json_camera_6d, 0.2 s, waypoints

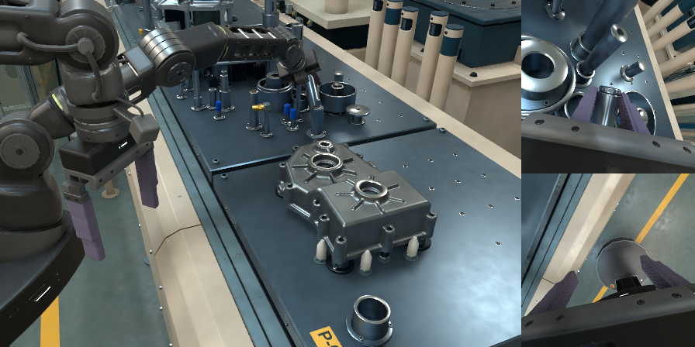R -189 68 648, 0 84 55, -41 50 -76, 110. L 146 -267 1381, 36 19 91, 91 -30 -29, 38. Camera 617, 0 -83 -55
{"right": {"position": [-0.189, 0.068, 0.648], "rotation": [0.913, 0.223, -0.341, -0.407, 0.503, -0.762], "gripper": 0.110}, "left": {"position": [0.146, -0.267, 1.381], "rotation": [-0.218, -0.934, 0.283, 0.907, -0.301, -0.294], "gripper": 0.038}}

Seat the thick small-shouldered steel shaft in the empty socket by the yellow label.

{"right": {"position": [-0.191, 0.069, 0.646], "rotation": [0.913, 0.221, -0.342, -0.408, 0.506, -0.760], "gripper": 0.110}, "left": {"position": [0.150, -0.279, 1.354], "rotation": [-0.152, -0.949, 0.277, 0.905, -0.247, -0.348], "gripper": 0.000}}
